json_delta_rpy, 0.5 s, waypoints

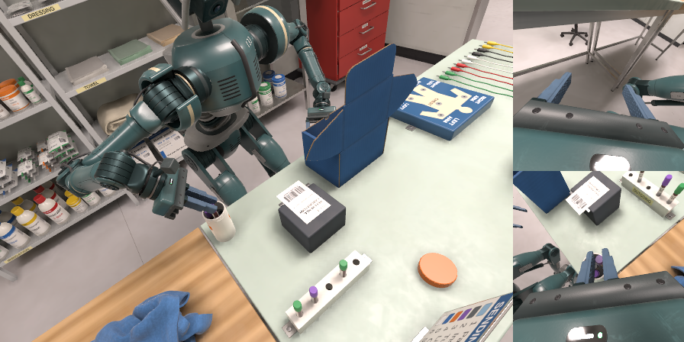R 319 -361 946, 47 48 -74, 72 -70 1, 15. L 266 203 707, 46 -79 -42, -87 -50 0, 94. Base. Camera 723 -526 1414, -56 45 -70, 75 63 -20

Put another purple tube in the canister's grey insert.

{"right": {"position": {"x": -0.4, "y": -0.5, "z": -23.3}, "rotation": {"roll": 0.0, "pitch": 0.0, "yaw": -0.1}, "grip": 0.11}, "left": {"position": {"x": 0.0, "y": -0.2, "z": 0.2}}}
